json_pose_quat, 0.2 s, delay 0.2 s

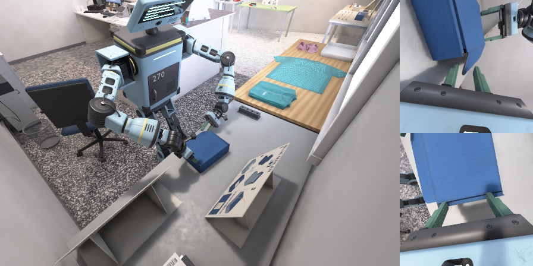R 498 -248 82, 7 43 -90, 99 -16 0, 89. L 427 -23 58, 3 -94 -35, -49 -32 81, 34. Base. Camera 929 -694 860, -45 56 -70, 78 62 -1
{"right": {"position": [0.498, -0.248, 0.082], "rotation": [0.143, -0.743, -0.632, -0.169], "gripper": 0.089}, "left": {"position": [0.427, -0.023, 0.058], "rotation": [0.549, 0.797, -0.198, 0.156], "gripper": 0.034}, "base": [0.000, 0.000, 0.000]}

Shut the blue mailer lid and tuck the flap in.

{"right": {"position": [0.497, -0.250, 0.068], "rotation": [0.140, -0.744, -0.633, -0.160], "gripper": 0.090}, "left": {"position": [0.426, -0.031, 0.072], "rotation": [0.576, 0.782, -0.193, 0.139], "gripper": 0.030}}
